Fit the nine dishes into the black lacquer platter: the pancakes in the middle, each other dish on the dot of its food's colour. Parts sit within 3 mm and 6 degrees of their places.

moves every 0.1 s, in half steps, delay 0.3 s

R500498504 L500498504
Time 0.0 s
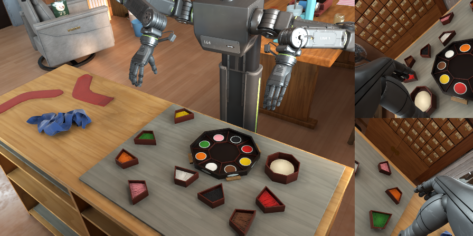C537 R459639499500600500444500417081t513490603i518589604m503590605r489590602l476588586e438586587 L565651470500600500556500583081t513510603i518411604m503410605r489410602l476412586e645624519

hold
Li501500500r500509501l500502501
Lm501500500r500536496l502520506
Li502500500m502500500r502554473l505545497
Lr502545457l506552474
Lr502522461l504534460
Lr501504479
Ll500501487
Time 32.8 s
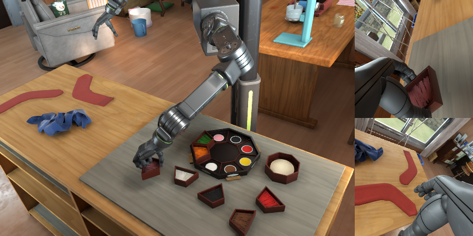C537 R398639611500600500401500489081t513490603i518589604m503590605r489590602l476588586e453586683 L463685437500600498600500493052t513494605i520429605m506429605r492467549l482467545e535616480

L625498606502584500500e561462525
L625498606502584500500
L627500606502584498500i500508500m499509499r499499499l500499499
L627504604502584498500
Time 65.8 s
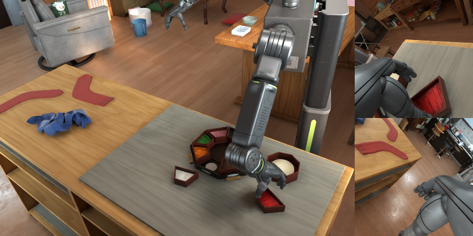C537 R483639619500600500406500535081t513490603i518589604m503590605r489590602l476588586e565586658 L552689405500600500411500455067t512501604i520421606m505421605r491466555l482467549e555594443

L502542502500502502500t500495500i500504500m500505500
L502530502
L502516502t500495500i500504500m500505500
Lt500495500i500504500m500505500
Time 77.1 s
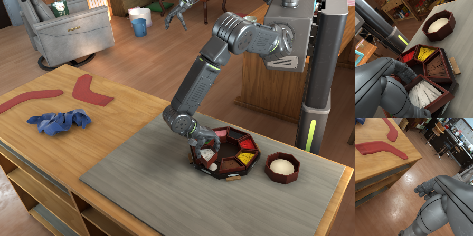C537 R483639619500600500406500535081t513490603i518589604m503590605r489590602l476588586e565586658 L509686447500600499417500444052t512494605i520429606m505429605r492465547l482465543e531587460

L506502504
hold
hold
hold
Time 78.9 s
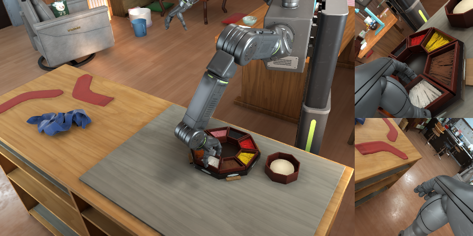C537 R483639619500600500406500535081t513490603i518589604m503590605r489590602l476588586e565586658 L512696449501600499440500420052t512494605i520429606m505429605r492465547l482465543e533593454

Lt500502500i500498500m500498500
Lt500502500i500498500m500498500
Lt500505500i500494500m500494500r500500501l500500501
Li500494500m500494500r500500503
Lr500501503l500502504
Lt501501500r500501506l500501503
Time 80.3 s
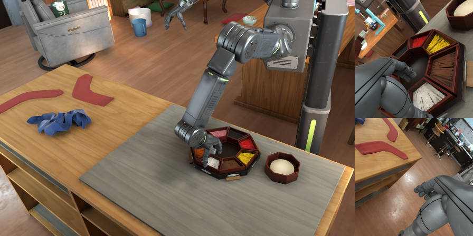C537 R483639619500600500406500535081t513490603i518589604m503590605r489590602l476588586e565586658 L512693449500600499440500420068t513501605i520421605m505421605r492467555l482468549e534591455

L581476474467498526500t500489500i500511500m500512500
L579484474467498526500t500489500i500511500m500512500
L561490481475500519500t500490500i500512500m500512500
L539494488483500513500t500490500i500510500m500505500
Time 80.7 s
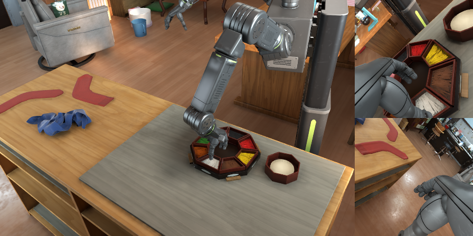C537 R483639619500600500406500535081t513490603i518589604m503590605r489590602l476588586e565586658 L518685446492599488441486421056t513496605i520427606m505427605r492467555l482468550e540579460

L520498495t500491500m500505500
Lt500498499m500503499
Lt500500499i500501500m500501500
Lt500499500i500502500m500501500
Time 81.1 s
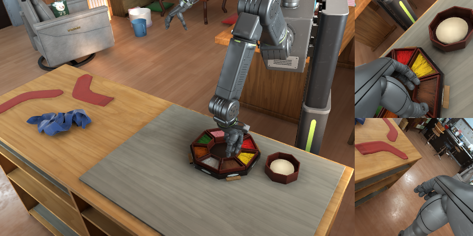C537 R484639619500600500406500535081t513490603i518589604m503590605r489590602l476588586e565586658 L529683442480594472445466424030t513483605i520441606m505441605r492467555l482468550e548570463

Lt500492499i499504499m500503499r500499499
Lt500498501i500500499m500501500r500500501
Li500499500r500500501 B498494507
Lr500500501 B493481522
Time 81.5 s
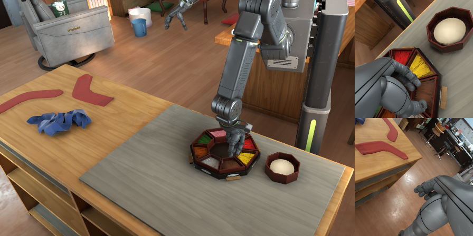C537 R483639619500600500406500535081t513490603i518589604m503590605r489590602l476588586e565586658 L530683442479593471445464425024t513480604i520444606m505443605r492467555l482468550e549569464

Lt500501500 B488465539
B484454550
B483450554
B484453552
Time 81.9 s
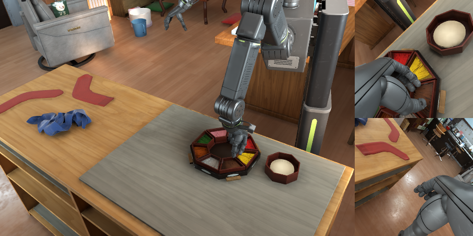C537 R483639617501600500406501533081t513490603i518589604m503590605r489590602l476588586e564586660 L534684441480594471447465423021t513478605i520444605m505444605r492466556l482468550e553569465

B487462543
B492476527
B497491510
hold
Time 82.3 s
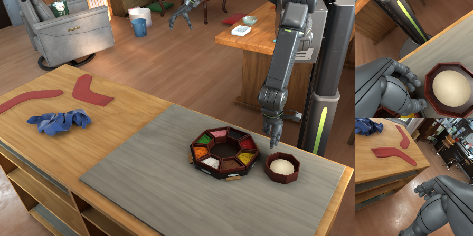C537 R490638616500600500402500518081t513490603i518589604m503590605r489590602l476588586e562586668 L567682450484593467459464416021t513478605i520444605m505444605r492466556l482468550e581569474

hold
hold
hold
hold
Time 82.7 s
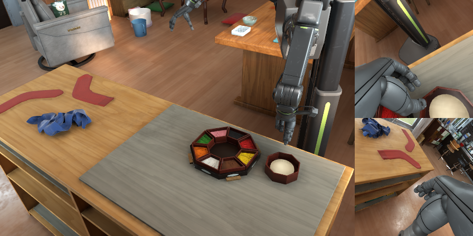C537 R490639614500600500401500513081t513490603i518589604m503590605r489590602l476588586e560586670 L575683452486593467463464414021t513478605i520444605m505444605r492466556l482468550e589569477

hold
hold
hold
hold
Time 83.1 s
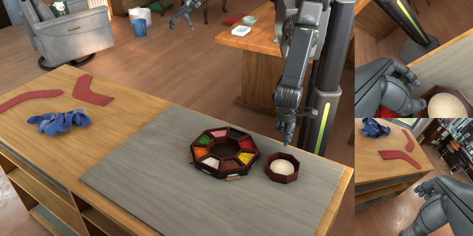C537 R490639614500600500401500513081t513490603i518589604m503590605r489590602l476588586e561586671 L575683452486593467463464414021t513478605i520444605m505444605r492466556l482468550e589569477

hold
hold
L504510502
L506524502
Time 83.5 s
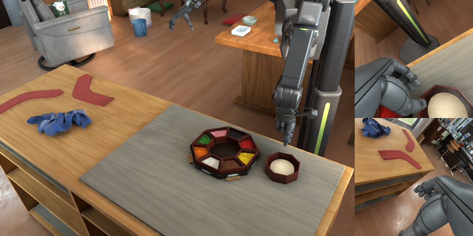C537 R490639613500600500401500513081t513490603i518589604m503590605r489590602l476588586e561586670 L575683452486593467463464414021t513478605i520444605m505444605r492466556l482468550e589569477

L506538500
L506546500
L506548500
L504544502
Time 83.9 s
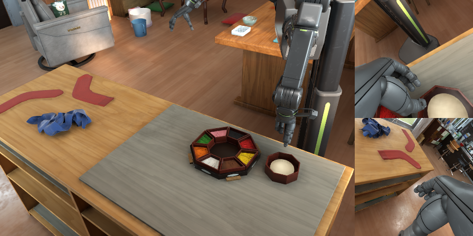C537 R490639614500600500401500513081t513490603i518589604m503590605r489590602l476588586e561586670 L576685452486593467463464414021t513478605i520444605m505444605r492466556l482468550e588570476

L502536504
L502526504
hold
hold
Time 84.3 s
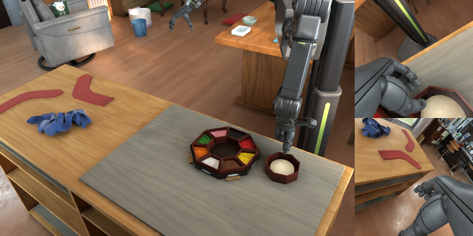C537 R490639614500600500401500513081t513490603i518589604m503590605r489590602l476588586e561586671 L576693451486593467463464414021t513478605i520444605m505444605r492466556l482468550e586576472

hold
Lt500497500i500503500m500503500
Lt500494500i500505500m500505500
Li500505500
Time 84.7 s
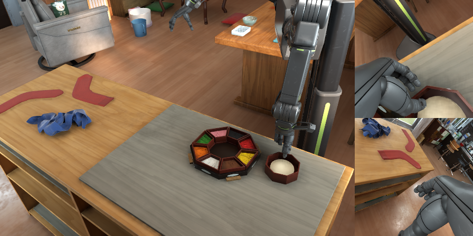C537 R490639614500600500401500513081t513490603i518589604m503590605r489590602l476588586e561586671 L576697452486593467463464414021t513478605i520444605m505444605r492466556l482468550e586579470

Lt500495500i500505500m500505500
Lt500495500i500505500m500505500
Lt500495500i500506500m500505500
Lt500495500i500506500m500505500
Li500506500m500505500
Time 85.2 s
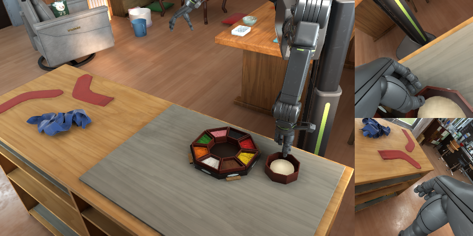C537 R490639614500600500401500513081t513490603i518589604m503590605r489590602l476588586e561586671 L576697452486593467463464414011t513472605i520449605m505449605r492466556l482468550e586579470

Lt500498499i500502499m500501499
Lt500492497i499503498m500502498r500500499
L502500500t501486495i498505498m500503498r500500497l500500498
Lt501484494i498507497m500505497
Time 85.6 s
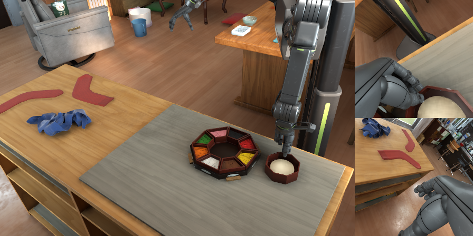C537 R490639614500600500401500513081t513490603i518589604m503590605r489590602l476588586e561586671 L576697452486593467463464414002t513469605i520455606m505454606r492466556l482468550e586579470

Ll501500498
Lr500500498l501500498
Lr500500498
Lt502486495r500500498l500500498
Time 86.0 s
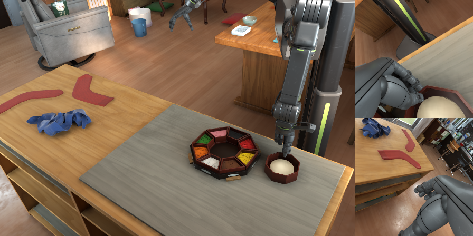C537 R490639614500600500401500513081t513490603i518589604m503590605r489590602l476588586e561586671 L576697452486593467463464414000t513468605i520455606m506454605r492466553l482468548e586579470

hold
Lr500500498l500500498
hold
L502492502498500502500
L502486502m499505498r500499498l500499499
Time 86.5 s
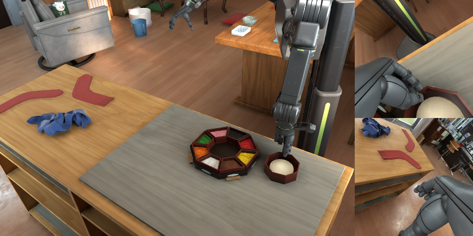C537 R490639614500600500401500513081t513490603i518589604m503590605r489590602l476588586e561586671 L576697451486593467463465414000t513468605i520455605m506455604r492467551l483467545e586579470

L502474502
L502466502
L502456502500502500500
L498452504500504500500r499499499l500499499
L486450509500512500500
